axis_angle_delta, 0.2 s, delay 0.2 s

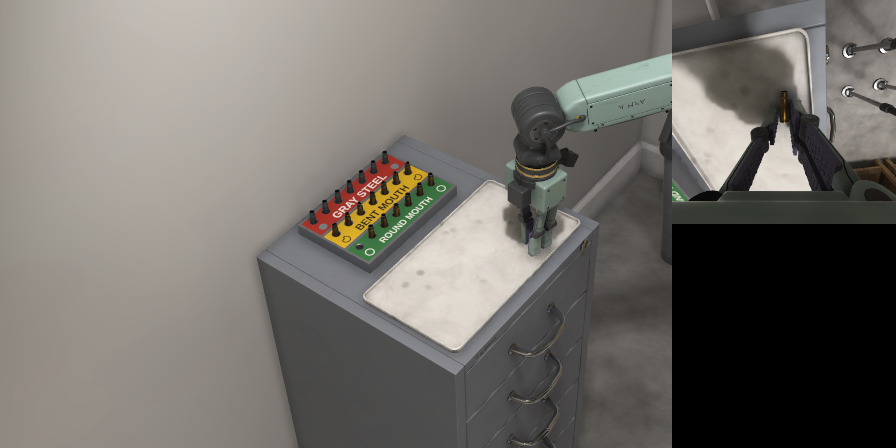R 598 -90 802, 0 0 -100, -99 17 0, 15. Base. Camera -59 950 1998, 54 -50 -68, -74 -66 -10

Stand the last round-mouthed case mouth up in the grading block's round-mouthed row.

position: -0.1 -0.3 0.2; rotation: -0.10 -0.98 0.16 0.1; gripper: 1.6
base: 0.0 0.0 0.0
